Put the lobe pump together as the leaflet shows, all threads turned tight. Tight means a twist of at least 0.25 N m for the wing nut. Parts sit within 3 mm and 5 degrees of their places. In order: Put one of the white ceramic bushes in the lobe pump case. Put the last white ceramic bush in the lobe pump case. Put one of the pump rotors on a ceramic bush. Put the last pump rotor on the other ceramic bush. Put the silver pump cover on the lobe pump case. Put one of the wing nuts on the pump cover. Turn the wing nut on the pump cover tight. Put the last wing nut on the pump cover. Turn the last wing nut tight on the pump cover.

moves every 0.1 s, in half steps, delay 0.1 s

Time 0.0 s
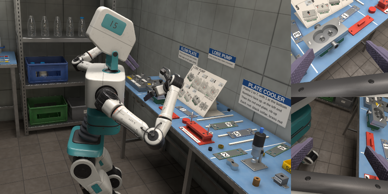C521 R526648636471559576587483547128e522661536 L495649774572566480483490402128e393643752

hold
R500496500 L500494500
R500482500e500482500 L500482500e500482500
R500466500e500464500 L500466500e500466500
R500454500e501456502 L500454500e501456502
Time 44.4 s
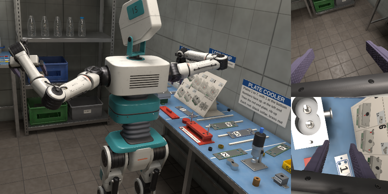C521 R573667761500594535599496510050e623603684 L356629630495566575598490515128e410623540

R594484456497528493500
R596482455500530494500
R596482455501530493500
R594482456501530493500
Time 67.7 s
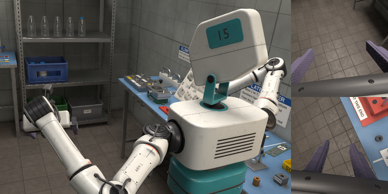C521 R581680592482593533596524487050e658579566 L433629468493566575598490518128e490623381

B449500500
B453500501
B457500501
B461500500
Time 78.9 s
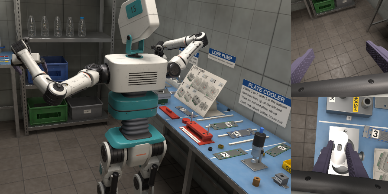C521 R530662784493592540593491536032e595577719 L354629640495566575598490516128e408623551

hold
R521518509503494507500
R539540517504488516500
R538552513504490516500
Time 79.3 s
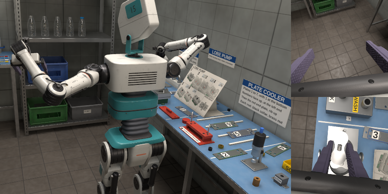C521 R532665785489591540592494538032e598580718 L353629640495566575598489516128e408623551

R523552508503494507500
R507546501501496502500
R502540499
R502532499
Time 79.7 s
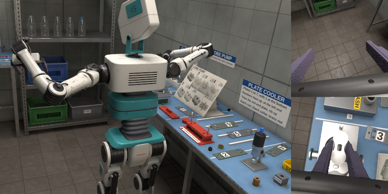C521 R537676787482589541590499543032e607593717 L353629640495566575598490516128e408623551

R500522500
R497510499
hold
hold
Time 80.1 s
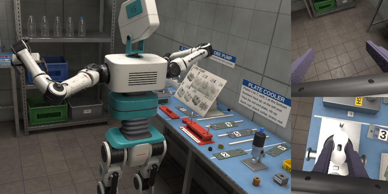C521 R537681787482590541591499542032e606594718 L353629640495566575598490516128e408623551

hold
hold
hold
R501496497
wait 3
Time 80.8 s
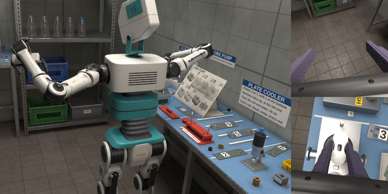C521 R537681787482590541591499542032e606594718 L354629640495566575598490516128e408623551

R497502499
R497508499503500501500
R499510498
R499510498
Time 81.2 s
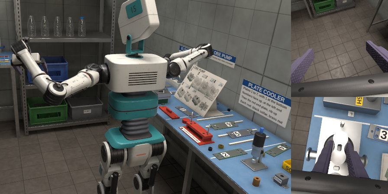C521 R536682787481589542591499542032e606594718 L353629640495566575598490516128e408623551

R500508500
R500508500
R500506500
hold
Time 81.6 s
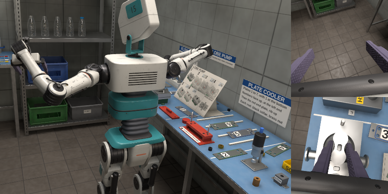C521 R537685787481589541591499542032e606595719 L353629640495566575598490516128e408623551

hold
R500504500
R500514500
R500516500
R500512500
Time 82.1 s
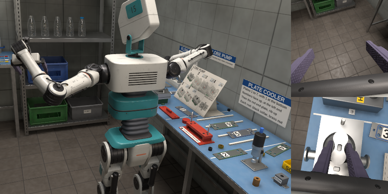C521 R537687787481589541591499542032e605595720 L354629640495566575598490516128e408623551

R499508498
R499508498500500500510
hold
R500500500
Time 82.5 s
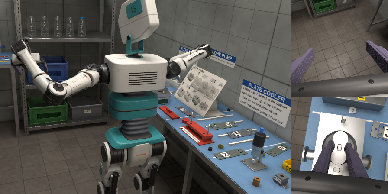C521 R537689787481589541591499542032e605596721 L354629640495566575598490516128e408623551

hold
hold
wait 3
R502502499
hold
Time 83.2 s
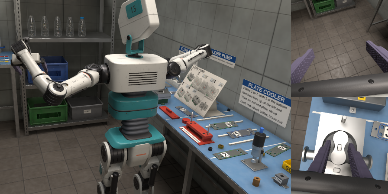C521 R537689787481589541591499542042e605596721 L353629640495566575598490516128e408623551

hold
hold
R500482500
R500460500
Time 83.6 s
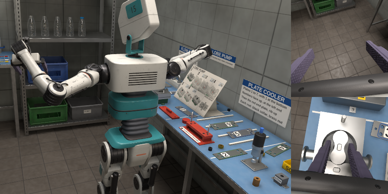C521 R537688787481589541591499543042e605596720 L353629640495566575598490516128e408623551

R499442498
R504432500
R530436510500504494500
R559448519499508487500
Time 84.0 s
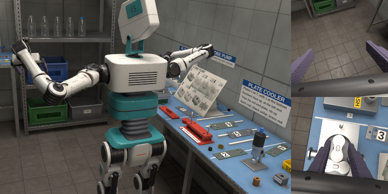C521 R539675787483589542591498542042e608594715 L353629640495566575598490516128e408623551

R579468524498512484500
R591486528499514481510
R596494530500514478500
R589496529501512480500
